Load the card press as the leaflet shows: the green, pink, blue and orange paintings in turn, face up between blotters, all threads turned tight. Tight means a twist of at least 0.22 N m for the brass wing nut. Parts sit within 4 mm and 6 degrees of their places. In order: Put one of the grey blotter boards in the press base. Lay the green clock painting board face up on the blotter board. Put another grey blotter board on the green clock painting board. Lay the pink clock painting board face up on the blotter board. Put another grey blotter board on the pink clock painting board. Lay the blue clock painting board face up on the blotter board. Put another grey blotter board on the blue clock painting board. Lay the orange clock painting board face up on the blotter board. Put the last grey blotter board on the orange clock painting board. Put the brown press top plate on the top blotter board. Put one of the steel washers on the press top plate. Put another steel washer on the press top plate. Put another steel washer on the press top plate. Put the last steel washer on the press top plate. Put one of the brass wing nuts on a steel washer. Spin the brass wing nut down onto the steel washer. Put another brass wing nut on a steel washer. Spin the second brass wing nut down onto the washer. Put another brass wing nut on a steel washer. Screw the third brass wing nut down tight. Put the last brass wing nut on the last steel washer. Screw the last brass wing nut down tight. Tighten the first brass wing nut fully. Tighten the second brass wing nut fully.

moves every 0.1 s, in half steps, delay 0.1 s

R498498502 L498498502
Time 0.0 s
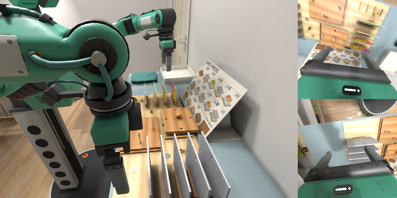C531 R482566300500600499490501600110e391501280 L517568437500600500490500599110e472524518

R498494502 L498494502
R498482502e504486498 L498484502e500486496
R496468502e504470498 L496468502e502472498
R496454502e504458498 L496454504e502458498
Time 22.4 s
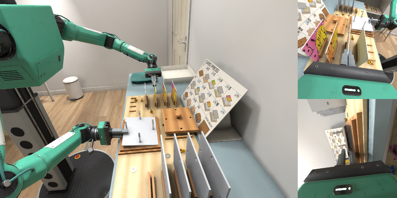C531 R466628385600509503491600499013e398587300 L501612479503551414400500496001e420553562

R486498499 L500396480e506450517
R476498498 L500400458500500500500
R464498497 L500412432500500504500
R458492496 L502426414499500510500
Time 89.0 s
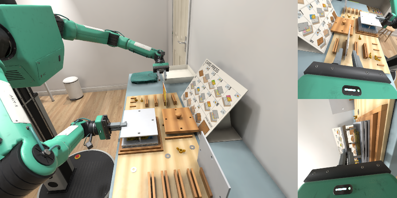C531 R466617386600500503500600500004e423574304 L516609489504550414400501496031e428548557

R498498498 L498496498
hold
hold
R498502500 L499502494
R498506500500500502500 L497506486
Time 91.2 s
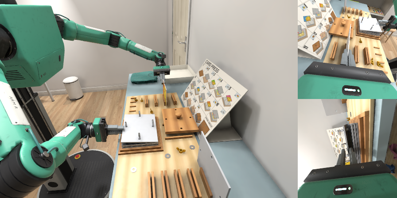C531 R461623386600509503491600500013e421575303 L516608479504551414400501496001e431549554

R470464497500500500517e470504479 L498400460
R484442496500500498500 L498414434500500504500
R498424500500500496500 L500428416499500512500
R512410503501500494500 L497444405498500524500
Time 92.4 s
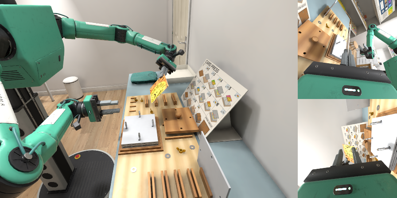C531 R461590386600500503500600500030e421568297 L510582434467535412431427497001e451538531

L459522422496500566500
L453524423496498564500e508550432
L451524427496498562500e502546442
L454522439497500552500
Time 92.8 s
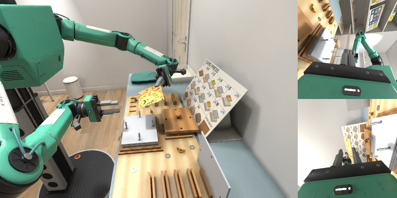C531 R461590386600499503501600500030e421568297 L500588415455511412478402499001e453550514

L460518452498500540500
L475510471500500524500
L485504487499500512500
hold
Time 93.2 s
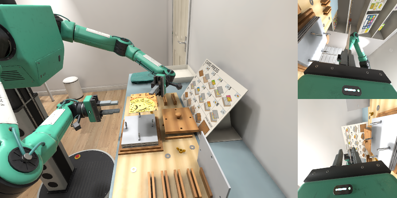C531 R461590386600499503501600500030e421568297 L495591408453501412499400500001e452555509

hold
hold
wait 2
R498498504 L497498506
hold
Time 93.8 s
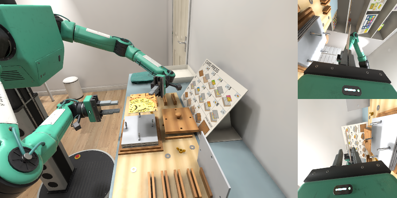C531 R461590386600499503501600500030e421568297 L495591408453501412499400500001e452555509

hold
hold
R506498503
R516498502
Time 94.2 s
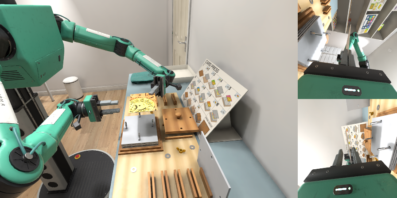C531 R461590387600499503501600500030e421568297 L495591408453501412499400500001e452555509

R534498503
R548500505
R554500505e520484506
R548498505e520484506
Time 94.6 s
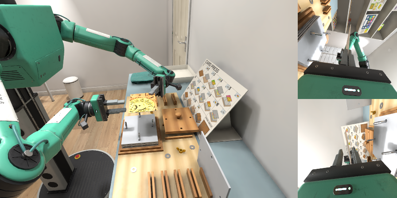C531 R471591387600499503501600500030e424565298 L495591408453501412499400500001e452555509

R532498505e516488506
R516498504500500500470
R504498502
hold
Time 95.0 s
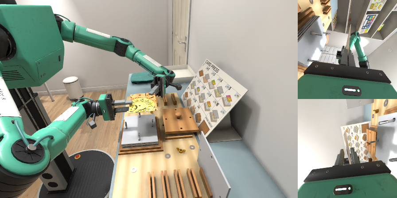C531 R476591388600499503501600500011e426564298 L495591408453501412499400500001e452555509

L496498502
L496498502500500500529
hold
hold
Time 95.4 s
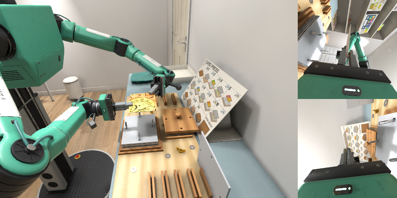C531 R476591388600499503501600500001e426564298 L495591408453501412499400500023e452555510

L498498502
hold
L498498502
L499498506
R498502502 L504498516500500498500
R496506502 L509498529501500494540
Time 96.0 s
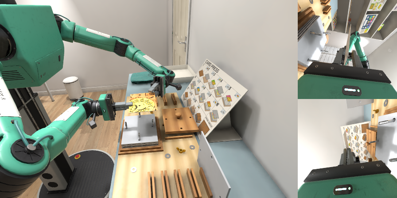C531 R476591388600499503501600500001e426564298 L495591409453501412499400500030e452555510

R492518501 L509500537504502484540
R488532499 L500504540505504472537
R486546499500498500500 L489506533508506459500
R482556498 L478510524511508447500
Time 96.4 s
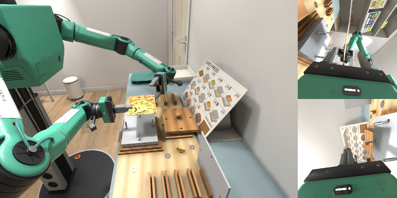C531 R475595387600499503501600500001e425566299 L497592415452508412488401498076e452553514

R480560498500498500500e493520509 L472510517512510437500
R482560498e497518512 L472510517512510435500
R486552499500498500500 L472510517512510435500
R486542499 L472512517510510435500e491452549
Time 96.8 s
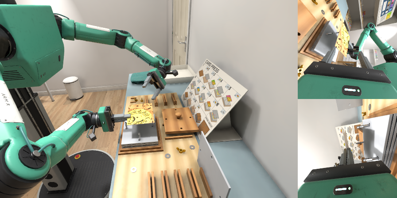C531 R471609387600499505501600500001e422571301 L491595420458538418443419492076e451542528

R490526499 L474510516510510435500
R494514501 L476508516512508435500
L476506516512508435500
L476506518512510437500
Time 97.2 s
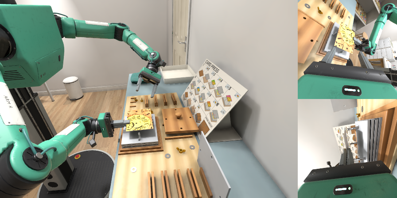C531 R470614387600500506500600500001e421573302 L487597422474559424414450491076e449534535

R498498500 L478506516511508443500
L483504512511506451500
L487502507507506465500e504452498
L491500505504504478500e505466494
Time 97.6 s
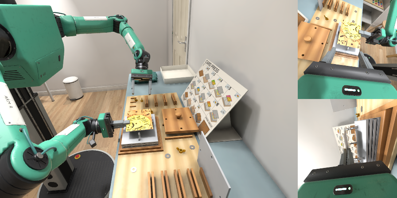C531 R470614387600500505500600500001e421573302 L483598425497571430401491494076e448522541

L496500504501502490500
hold
hold
R498500500
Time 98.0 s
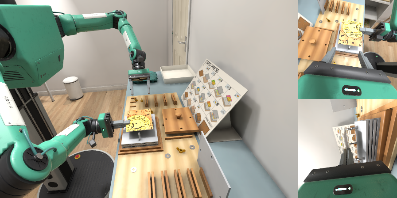C531 R470614387600500505500600500001e421573302 L482599426503572431400501496076e448517540

R496502500
R496506500500500502500
R496512500
R498520500499500506500
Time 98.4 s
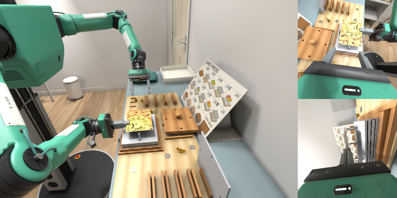C531 R470615387600500505500600500001e421573302 L482598426503572431400501496076e448517540

R498524500499498512500
R498522500498500516500
R498518500498500516500
R498514502499500514500e508492499
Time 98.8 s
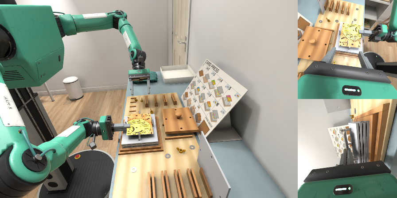C531 R470620386600508506492600499001e420574301 L482598426503572431400501496076e448517540

R500508500499500508500
hold
R498500500500500502512
hold
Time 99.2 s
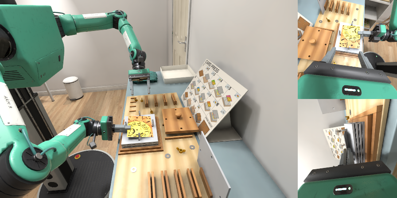C531 R470622386599514506486599499001e421573301 L482598426503572431400501496076e448517540

R498498500500500500500
hold
hold
hold
R494498501
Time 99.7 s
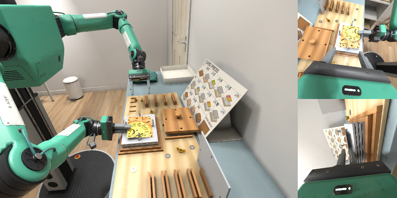C531 R470622386599515506485599499013e421573301 L482598426503572431400501496076e448517540

R486498501
R476498500
R466492499
R462484498500500498519
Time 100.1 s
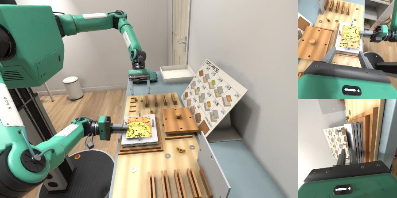C531 R467622386599515506485599499013e420573301 L482599426503572431400501496076e448517540

R472466497500502498500
R489448493e503480486
R516438483499502506500e510458475
R541440474499502512500e512442463
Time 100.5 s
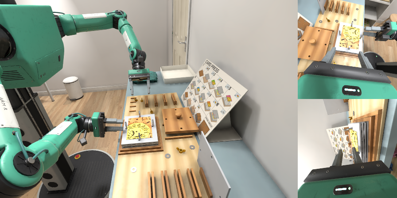C531 R464613384599516504484599499032e419570297 L482598426503572431400501496076e448517540

R560450462498502520500e506428454
R571462451499500528500e501416450
R575468447499500532500e497410449
R573470447499500534500e494414455
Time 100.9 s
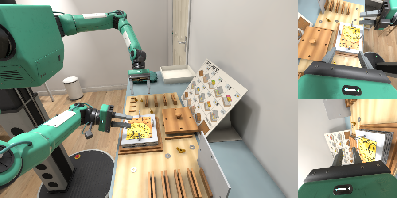C531 R476605376595531504469595498032e420558289 L482599426503572431400501496076e448517540

R569468446499500534500e492416461
R565468446499500534500
R563466446497500534500
R559464445497500534500
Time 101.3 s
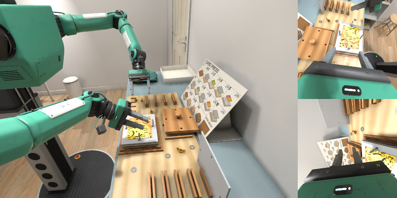C531 R491599365584553503447584498032e418540281 L482598426503572431400501496076e448517540

R555460445499500534500
R553458445499500534500
R551456445499502534500
R550458444499502534500
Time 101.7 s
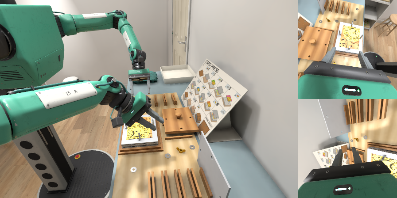C531 R505589351567574502426567497032e416525277 L482598426503572431400501496076e448517540

R554468443498500538500
R560482439498500540500
R570498438498500542500
R577514433498500546500e575486551
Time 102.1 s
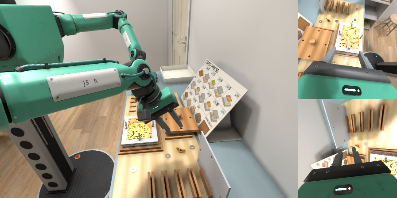C531 R516585339547588501412547497032e420520279 L482598426503572431400501496076e448517540

R581520433498500546500
R579520435496500544500
R568518442496502540500
R555514453497502534500
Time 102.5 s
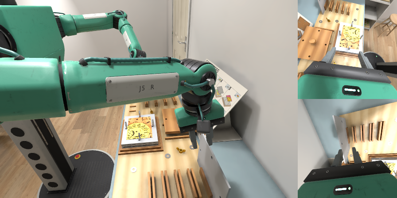C531 R535590324512599500401512496032e440519296 L482599426503572431400501496076e448517541

R535510467498500522500
R518506482499500512500
R505502490497500506500
hold
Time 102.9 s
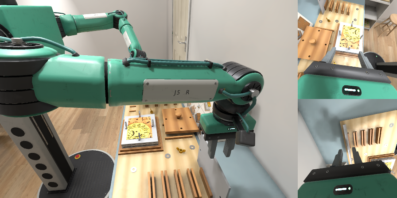C531 R540592319500600501400500496032e448521305 L482599426503572431400501496076e448517541

hold
hold
R496504502
R496512502
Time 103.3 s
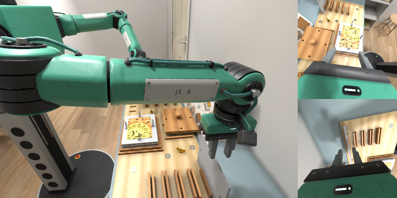C531 R540592319500600500400500496032e449522307 L482598426503572431400501496076e448517541

R496526502500502498500
R496538502
R494542499
R496536500e510516517
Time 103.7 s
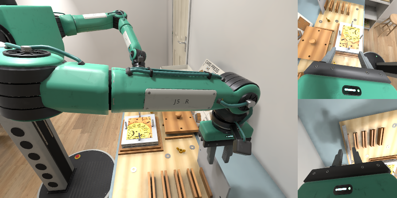C531 R540600319500600500400500497032e449526307 L482598426503572431400501496076e448517541

R496524502
R496508504500500500468
R496502502
hold
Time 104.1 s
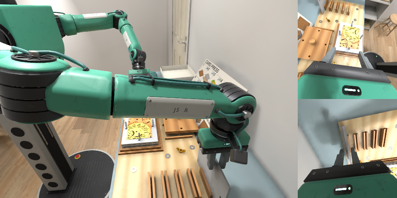C531 R540604318500600500400500497013e449526307 L482599426503572431400501496076e448517541

hold
R498490502
R496452504
R495412508500500498500
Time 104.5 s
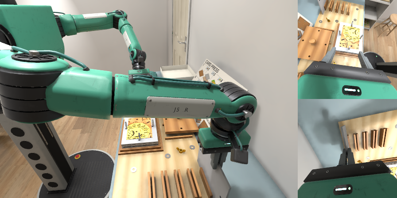C531 R540602319500600500400500497004e449526308 L482599426503572431400501496076e448517541

R492400525501500494500
R485416551501500492500e491460485
R478442584501500488500e491468485
R473462612502500484500e495480491
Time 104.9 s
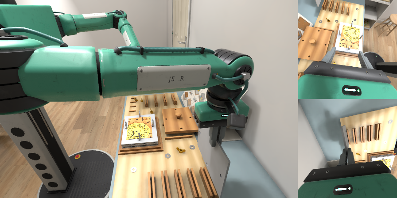C531 R538584326505600500400505497004e446518303 L482598426503572431400501496076e448517541

R469478632500500482500e502488502
R467480637502500480500e507492509
R463486631502500476500e507496509
R459490619503500472500e505496507
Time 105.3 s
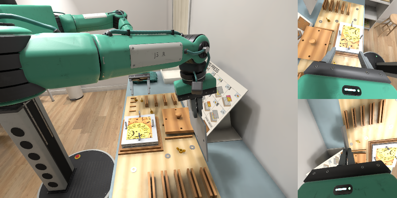C531 R532580353519598500402519497004e445514301 L482599426503572431400501496076e448517541

R451500594501500464500
R445508571502498458500
R441518551503498450500
R440526538503500446500
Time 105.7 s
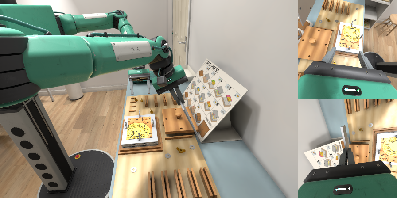C531 R521581372550586501414550497004e442515297 L482598426503572431400501496076e448517540

R438534534503500444500
R435540532501498444500
R421546531501498444500
R401552527502500442500e482600502
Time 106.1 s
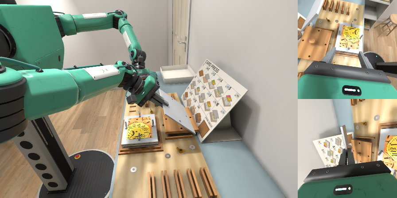C531 R507590379580560502440580497004e437530294 L482598426503572431400501496076e448517541

R379558523504500442500e481608512
R368562520503500444500e478616522
R370564518501500446500e477620534
R382564517501500450500e476616544
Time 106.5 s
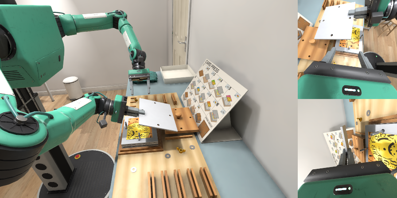C531 R484601383596528503472596500004e434547295 L482598426503572431400501496076e448517541

R408558515502500460500e463606535
R437548512501500470500e452590522
R463532507500500482500e459560512
R482520502499500492500e475532506
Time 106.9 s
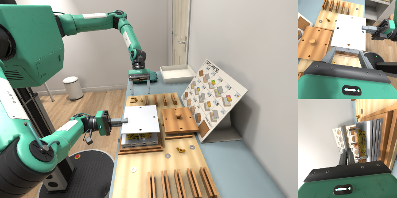C531 R467613386600502503498600500004e426569302 L482598426503572431400501496076e448517540

R494510501498500496500e490514503
hold
hold
hold
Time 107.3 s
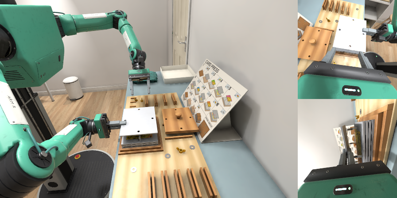C531 R466615386600499503501600500004e422574303 L482598426503572431400501496076e448517540

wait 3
R500500500
R500500500502500500500
R498500500
R498502500
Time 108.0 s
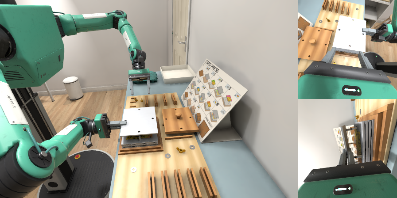C531 R466615386600500503500600500004e422573303 L482598426503572431400501496076e448517540

R498504500500500500500
R498506502
R498506502
R498506502
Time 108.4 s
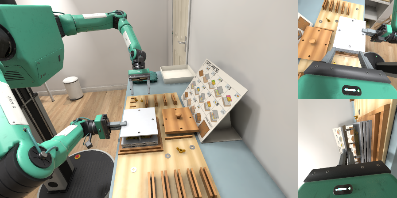C531 R466616386600500503500600500004e422574303 L482598426503572431400501496076e448517540

R498504500
hold
hold
hold
R498500502500500502500
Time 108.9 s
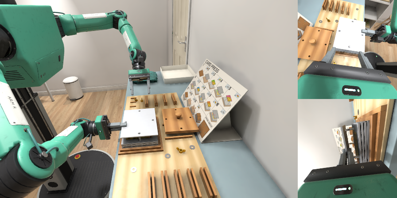C531 R466617386600500503500600500004e422574303 L482598426503572431400501496076e448517540

R498502502
R498506500499500506500
R498512500499500510500
R498514500499500510500
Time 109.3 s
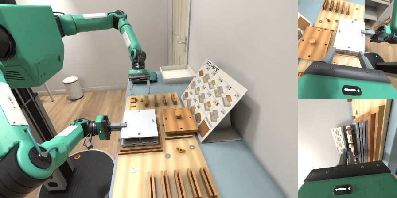C531 R466619386600504503496600500004e422574303 L482598426503572431400501496076e448517540

R498512500499500508500
R498508500
R498502502500500502510
R498500502500500502509
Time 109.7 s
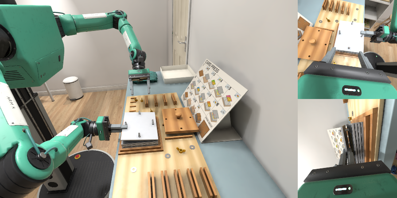C531 R466621386600509503491600500008e421574303 L482598426503572431400501496076e448517540

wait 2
R498498500
hold
R494498499
R486498499
